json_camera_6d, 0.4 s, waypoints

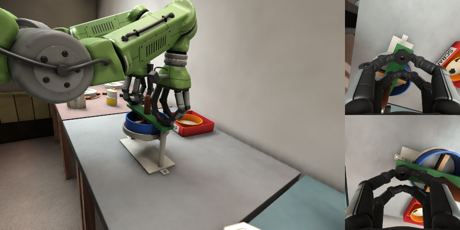R -10 9 531, -11 93 34, -80 -29 52, 24, tips 18 -19 146, 18 20 146, -18 5 140, -18 -5 141. L -120 -49 652, -10 93 34, 50 -25 83, 24, tips 20 19 146, 18 -21 146, -18 -5 141, -18 5 140. Base. Camera 355, 11 -93 -34
{"right": {"position": [-0.010, 0.009, 0.531], "rotation": [-0.583, 0.218, -0.783, -0.805, -0.287, 0.519], "gripper": 0.024, "thumb": [0.018, -0.019, 0.146], "index": [0.018, 0.020, 0.146], "middle": [-0.018, 0.005, 0.140], "ring": [-0.018, -0.005, 0.141]}, "left": {"position": [-0.120, -0.049, 0.652], "rotation": [-0.860, -0.259, 0.440, 0.500, -0.250, 0.829], "gripper": 0.024, "thumb": [0.020, 0.019, 0.146], "index": [0.018, -0.021, 0.146], "middle": [-0.018, -0.005, 0.141], "ring": [-0.018, 0.005, 0.140]}, "base": [0.000, 0.000, 0.000]}

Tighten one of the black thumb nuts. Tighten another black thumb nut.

{"right": {"position": [-0.003, 0.012, 0.522], "rotation": [-0.957, -0.001, -0.292, -0.271, -0.360, 0.893], "gripper": 0.009, "thumb": [0.018, 0.013, 0.128], "index": [0.018, -0.024, 0.119], "middle": [-0.018, -0.022, 0.123], "ring": [-0.018, 0.022, 0.122]}, "left": {"position": [-0.128, -0.048, 0.643], "rotation": [-0.367, -0.358, 0.859, 0.924, -0.034, 0.381], "gripper": 0.009, "thumb": [0.018, -0.014, 0.129], "index": [0.019, 0.024, 0.119], "middle": [-0.018, 0.022, 0.123], "ring": [-0.018, -0.022, 0.123]}, "base": [0.000, 0.000, 0.000]}
